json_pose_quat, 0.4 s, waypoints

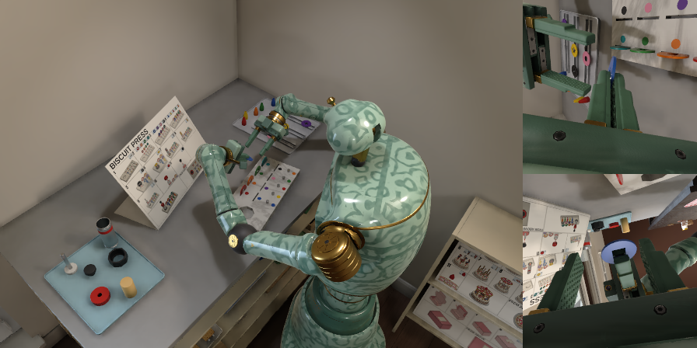R 449 -234 163, 32 82 -46, -93 37 1, 60. L 466 -169 170, -30 -74 -61, 30 53 -79, 2. Base. Camera 86 825 1215, 21 -65 -73, -95 -32 2
{"right": {"position": [0.449, -0.234, 0.163], "rotation": [0.426, -0.479, 0.709, 0.294], "gripper": 0.060}, "left": {"position": [0.466, -0.169, 0.170], "rotation": [0.066, -0.207, -0.873, 0.437], "gripper": 0.002}, "base": [0.000, 0.000, 0.000]}

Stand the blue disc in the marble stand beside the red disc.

{"right": {"position": [0.424, -0.261, 0.141], "rotation": [0.268, -0.479, 0.816, 0.185]}, "left": {"position": [0.438, -0.142, 0.152], "rotation": [0.000, -0.486, -0.820, 0.302], "gripper": 0.000}}
